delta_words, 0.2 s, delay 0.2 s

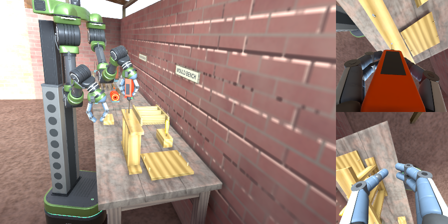R -326 404 1021, 6 99 -11, -99 4 -15, 16, tips 0 -17 146, 12 16 147, -12 16 147. L -206 312 1245, 1 100 1, 95 0 -31, 35, tips 0 26 144, 12 -26 146, -12 -26 146. Base. Camera 745, 3 31 95, 100 -8 0

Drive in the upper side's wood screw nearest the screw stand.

R down 1 open 1t500500500i500499500m500500500 L left 13 up 23 away 40 cw 2 close 14t500466484i500526491m500527490 B500500500
